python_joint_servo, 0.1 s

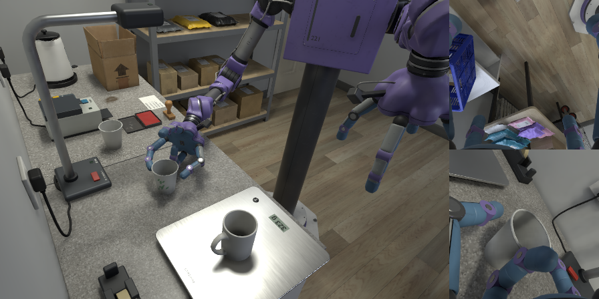R joints 2 22 98 26 -27 100, 742 -379 75, 97 3 -24, 3 -100 0, 80, tips 0 -50 179, 139 0 161, 0 50 179, 26 0 113. L joints 91 -11 16 56 -151 137, 760 145 310, -10 14 -99, -42 -90 -8, 195, tips 0 110 179, 110 0 179, 0 -110 179, -110 0 179. Camera 1323 -65 642, -78 -20 -60, -30 95 8
right.servo_j([0.038, 0.379, 1.713, 0.452, -0.478, 1.746])
right.gripper.move(0.080)
right.move_thumb(0.000, -0.050, 0.179)
right.move_index(0.139, 0.000, 0.161)
right.move_middle(0.000, 0.050, 0.179)
right.move_ring(0.026, 0.000, 0.113)
left.servo_j([1.595, -0.197, 0.273, 0.980, -2.644, 2.392])
left.gripper.move(0.195)
left.move_thumb(0.000, 0.110, 0.179)
left.move_index(0.110, 0.000, 0.179)
left.move_middle(0.000, -0.110, 0.179)
left.move_ring(-0.110, 0.000, 0.179)

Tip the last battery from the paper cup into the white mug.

right.servo_j([0.038, 0.386, 1.711, 0.456, -0.475, 1.747])
left.servo_j([1.596, -0.197, 0.271, 0.978, -2.641, 2.390])
